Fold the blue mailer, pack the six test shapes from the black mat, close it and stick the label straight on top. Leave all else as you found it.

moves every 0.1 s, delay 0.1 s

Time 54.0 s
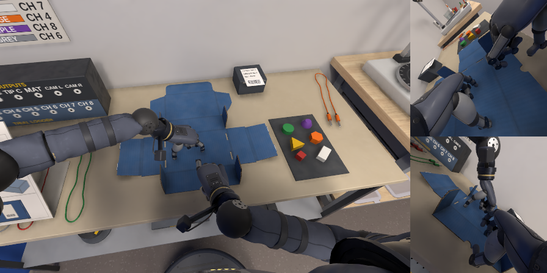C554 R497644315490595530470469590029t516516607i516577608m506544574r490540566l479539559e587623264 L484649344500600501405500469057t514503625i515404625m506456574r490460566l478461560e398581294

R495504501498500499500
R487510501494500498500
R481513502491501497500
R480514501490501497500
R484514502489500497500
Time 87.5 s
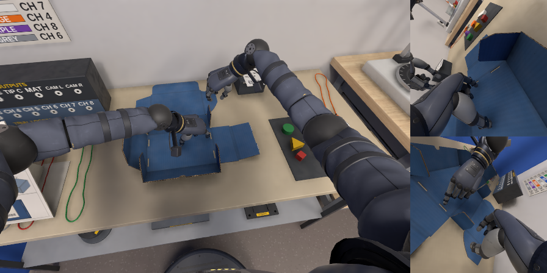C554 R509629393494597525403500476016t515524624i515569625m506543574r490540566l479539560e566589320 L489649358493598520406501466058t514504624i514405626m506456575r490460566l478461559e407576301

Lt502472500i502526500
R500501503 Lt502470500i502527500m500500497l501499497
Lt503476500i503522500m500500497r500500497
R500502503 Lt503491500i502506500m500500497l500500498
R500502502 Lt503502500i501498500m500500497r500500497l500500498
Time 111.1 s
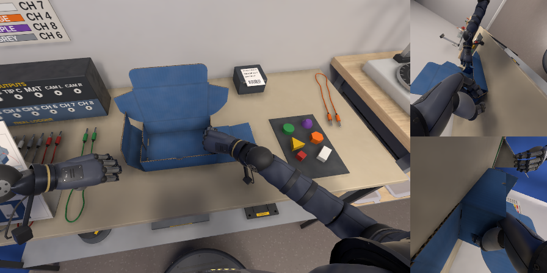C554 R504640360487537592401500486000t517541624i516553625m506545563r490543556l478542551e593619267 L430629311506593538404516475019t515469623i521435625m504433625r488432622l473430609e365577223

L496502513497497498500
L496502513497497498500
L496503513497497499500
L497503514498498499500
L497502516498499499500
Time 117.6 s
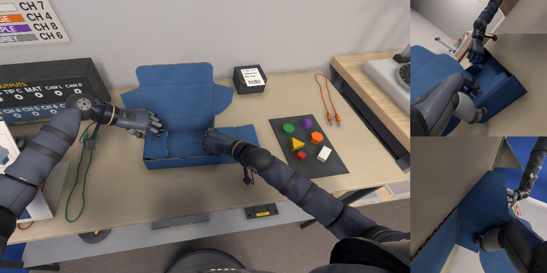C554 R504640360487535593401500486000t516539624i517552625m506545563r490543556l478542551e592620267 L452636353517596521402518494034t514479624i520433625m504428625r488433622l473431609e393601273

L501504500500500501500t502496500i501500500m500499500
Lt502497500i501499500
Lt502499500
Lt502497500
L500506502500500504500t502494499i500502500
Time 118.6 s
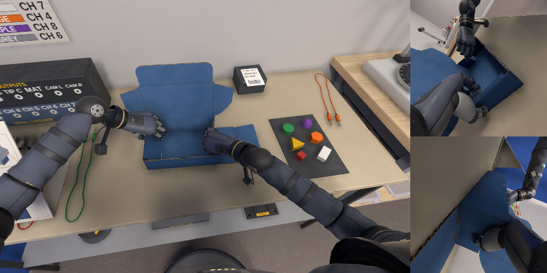C554 R504640360487536593401500486000t516539624i517552625m506545563r490543556l478542551e592620267 L452641354498595531400501491029t515476624i521435625m504429625r487435622l473433610e392601272

L499509501515500502500t500491498i500505499
L499509501517500502500t500490498i500505499m500503500r500502500l500502500
L500509500518500502500t500489498i500505499
L501510500517500501500t501489498i500505499m500502500
L501510500515500501500t501487497i500505499m500503499r500502500l500502500
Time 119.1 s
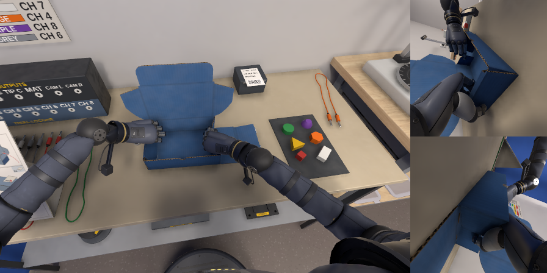C554 R504640360487535593401500486000t516539624i517552625m506545563r490543556l478542551e592620267 L451644355495581559400500491021t514472623i521439624m504433624r487437622l473435610e389605260

L502509499514501501500t502486497i500506499
L502506499509501501500t502485496m500503499r500502500l500502500
Lt503489498i500502500m500501501
Lt503494499i500499500m500499501
L503503501500500500500t503497499
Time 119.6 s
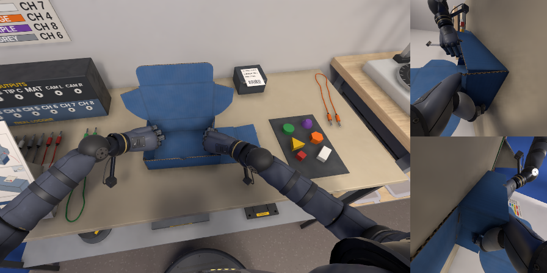C554 R504640360487535593401500486000t516539624i517552625m506545563r490543556l478542551e593620267 L451645355494572569400500491017t513471624i521441624m504435624r487439622l472437609e388607255

Lt503498500i500498501m500498501
Lt503499500i500498501
Lm500498500
Lt501498500m500499500
Lt501498500
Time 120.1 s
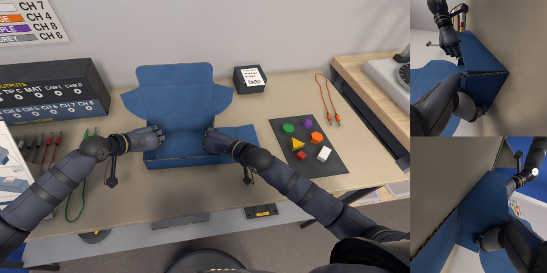C554 R504640360487536593401500486000t516539624i517552625m506545563r490543556l478542551e592620267 L451645355494572569400500491024t515474624i521437625m504433625r487439622l472437609e388607255

Lt501498500
Lt502488497i500505498m500502499
L498501502t503474492i500512496m500506498
L496501501t504468488i499515494m500508497
L497500501t504470488i499515495m500507498r500501500l500501500
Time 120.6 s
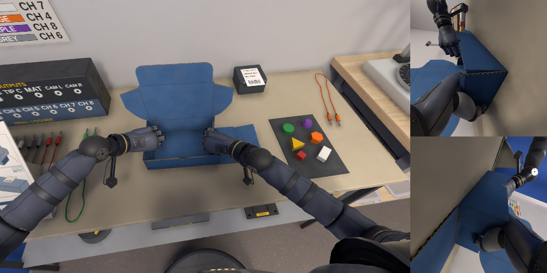C554 R504640360487536593401500486000t516539624i517552625m506545563r490543556l478542551e593620267 L450646355494572569400500491013t514467623i521441624m504438623r487439622l472437609e388607255

L500499501t504473489i499516494m500506499r500503500l500503500
L500499501i500518493
L500499501t505473488i499519493m500504499r500503500l500503500
L500499501t505472487i499520492m501505498r500503500l500503500
Lt505471486i498520492m501506498r500503500l500503500
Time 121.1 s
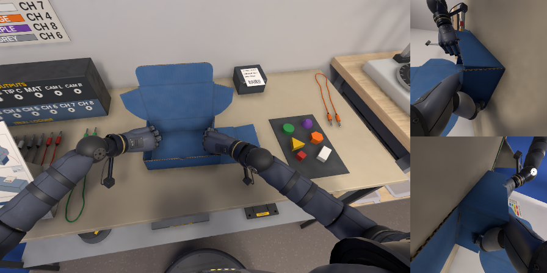C554 R504640359487536593401500486000t516539624i517552625m506545563r490543556l478542551e593620267 L449646355493572569400500491004t514463622i522444624m504443623r487443622l472441610e387607254

Lt505470485i498521491m501507498r501507497l500503500
Lt503468484i492521490m500506498r501507497
Lt504467483i496523489m500507497r501507497l500502500
Lt506465482r501505498
hold
Lt505464481i497523488r501505498l501503499
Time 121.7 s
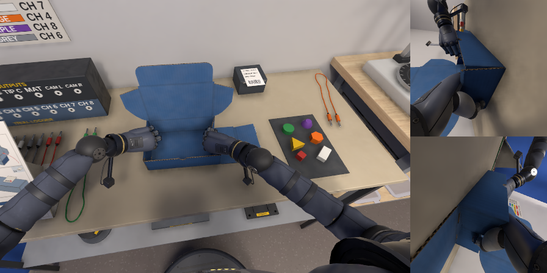C554 R504640360487535593401500486000t516539624i517552625m506545563r490543556l478542551e593620267 L449645355494572569400500491003t515463623i521445625m505444623r488445622l472445609e387606254

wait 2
L500502501501500500500t504471486i498518491m500505498l501501499
L500504501502500500500t503476490i499515493m500504499r500504498
Rt505525489 L500508501504500500500t502480492i498513494m500503499r500503499
L500512500504500500500t501483494i495512495m500502499l501500500
L500515500503500500500t501484495i497511496m500501500
L499518501503500501500i499508497m500499500l499500500
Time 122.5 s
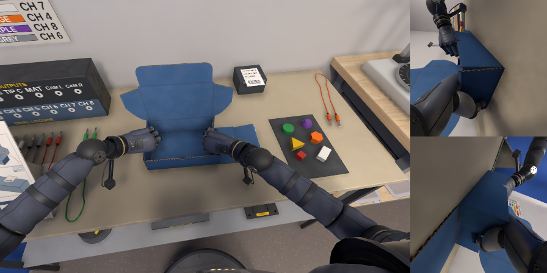C554 R504640360487535593401500486000t516539624i517552625m506545563r490543556l478542551e592620268 L449646355494569572400501491004t515465623i521446625m504445623r487445622l473445609e387607253

L499521501504501501500t502485495l499500500
L499523500t502485495i499507497
L498524500504501501500t502486495
L498525500i499506498
hold
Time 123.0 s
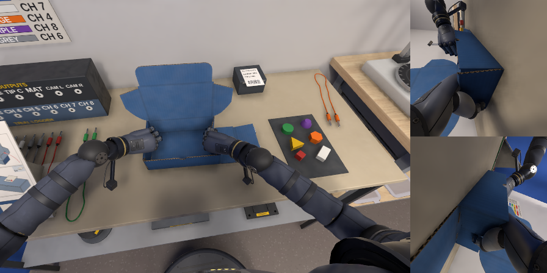C553 R503640360487535593401500486000t516539624i517552625m506545563r490543556l478542551e592620268 L449646356493569572401501489005t514466624i521446625m504444623r487445622l472445609e387608254

Lt503486496m500500501
L498524501
L498524501505503501500
Lt503486496
hold
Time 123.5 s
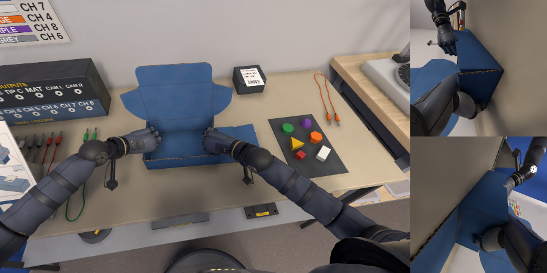C553 R503640361487535593401500486000t516539624i517552625m506545563r490543556l478542551e592620268 L449646356493569572401501490006t514466624i521447625m504444624r487446621l472445609e387608254

hold
L498525501t503486496
L498527501
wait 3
L497516501503502501500t501493498i500502499r500501500
L497506501500502501500t501500500i500500501r500499500
L498501502500503500500t501502500i500499500m500498500r500499500l500498500
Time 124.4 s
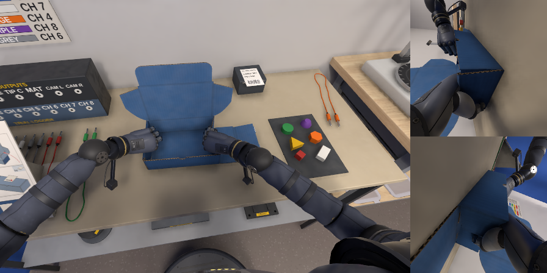C554 R503640360487535593401500486000t516539624i517552625m506545563r490543556l478542551e592620268 L449646355492571570401500489006t512466624i521446625m504444624r487446622l472445609e387607255

L498498502500502499500t501503500i500498499m500497500r500497500l500497500
L498497502t500504500i500497499m500495500r500496500l500495500
L499496501500500499500t500508500i500489499m500491500r500489500l498488500
L500484498493500499500t501515500i500481499m500484501r500480500l500480500
L500471496486500499500t502521500i499471498m500477501r500476500l499478501
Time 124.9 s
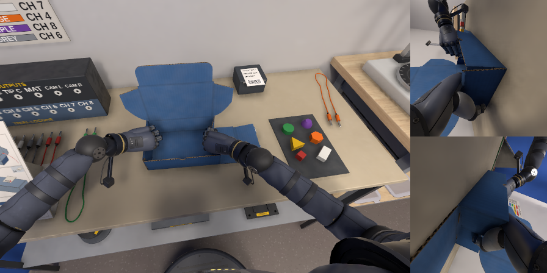C554 R504640359487535593401500486000t516539624i517552625m506545563r490543556l478542551e592620267 L449644354494574567400500491021t513473624i521437625m504436624r487438622l472436609e386605256

L500466495483498498500t501518500i499470497l501482501
L500467495481497498500t501511500i499476497m500487500r500487500l501490500
L501468495481496498500i500495500l502496499
L502469496482495497500i501507502l501496499
L504479497487491496500i501511503
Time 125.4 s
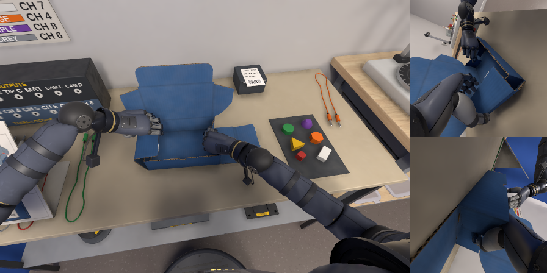C554 R504640359487536593401500486000t516539624i517552625m506545563r490543556l478542551e592620267 L449626350495592540401500486069t515493624i520404623m504414625r487413622l473414610e385597268

L507491500491486496500
L509496500492484497500
L509496500493485497500
L509496501494485496500
L509496501493485496500
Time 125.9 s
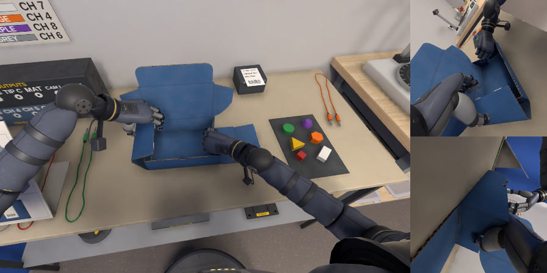C554 R504640359487536593401500486000t516539624i517552625m506545563r490543556l478542551e592620267 L453621348494597522408503461065t515493624i521413625m504413625r487413622l473410609e388597271

L509497500493484496500
L508497500493484496500
L508496500493485496500
L508496501494485496500
L508497501494485497500
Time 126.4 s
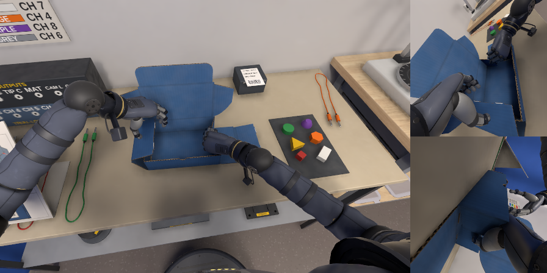C554 R504640359487536593401500486000t516539624i517552625m506545563r490543556l478542551e592620267 L458618347497600508424503435065t515493624i521413625m504413625r487413622l473410609e392599274

L508499501495484497500
L507502501497484498500
L507504501498484499500
L506506501498483499500
L506508502499483500500
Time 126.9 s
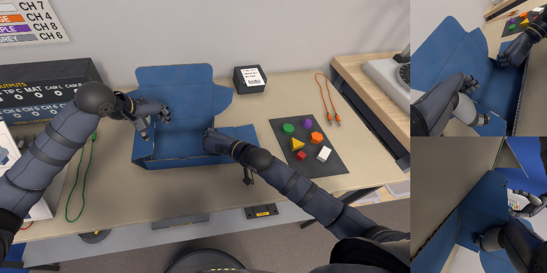C554 R504640359487536593401500486000t516539624i517552625m506545563r490543556l478542551e592620267 L462618347500600501447501415065t515493624i521413625m504413625r487413622l473410609e397603275

L505508502500483500500
L506508502500483500500
L506508502500483500500
L506507502500484500500
L503505501500490501500
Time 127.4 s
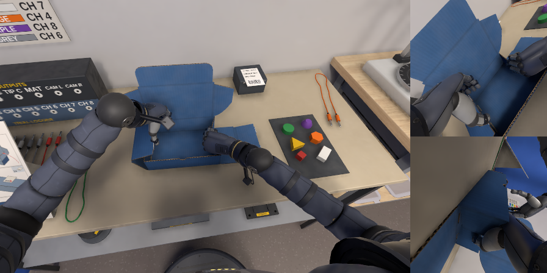C554 R504640359487536593401500486000t516539624i517552625m506545563r490543556l478542551e592620267 L465622347501600500478501402065t515493624i521413625m504413625r487413622l473410609e404608276

hold
hold
hold
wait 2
L500502502
hold
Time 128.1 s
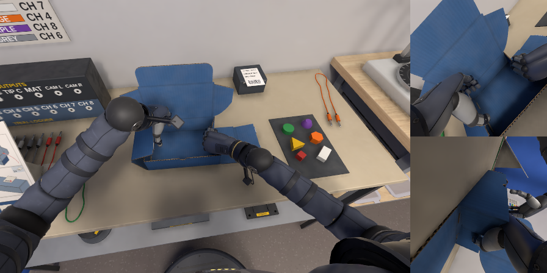C554 R504640359487536593401500486000t516539624i517552625m506545563r490543556l478542551e592620267 L466623347500600501483501401065t515493624i521413625m504413625r487413622l473410609e405608276

hold
hold
L496498502502508500500
L492495503504515500500
L490494503505517499500
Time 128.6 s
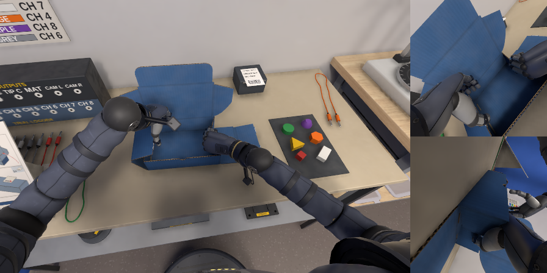C554 R503640359487536593401500486000t516539624i517552625m506545563r490543556l478542551e592620267 L464622347500600504472503404065t515493624i521413625m504413625r487413622l473410609e401607274

L490494503506517499500
L490495503506517500500
L490495503505518500500
L490495504505518499500
L490495503506517499500
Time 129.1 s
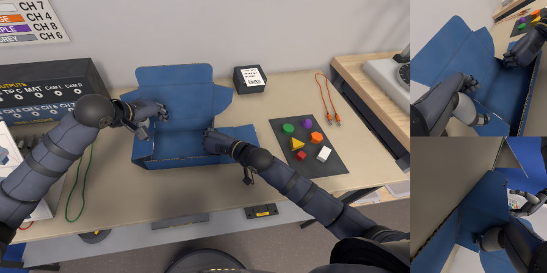C554 R504640359487536593401500486000t516539624i517552625m506545563r490543556l478542551e592620267 L459619349504599514442513419065t515493624i521414625m504413625r487413622l473410609e391602269

L489497502506517499500
L488499502505517498500
L486502502505517497500
L485504502505517496500
L484505501505517496500
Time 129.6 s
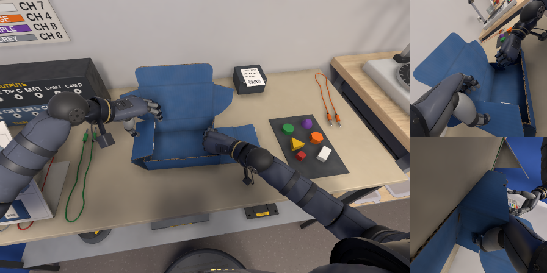C554 R504640359487536593401500486000t516539624i517552625m506545563r490543556l478542551e592620267 L453618349514597522421524444065t515493624i521414625m504413625r487413622l473410609e383597264

L484505501506517496500
L485506501506517496500
L485507502505516495500
L486509502505515494500
L488513502505512494500
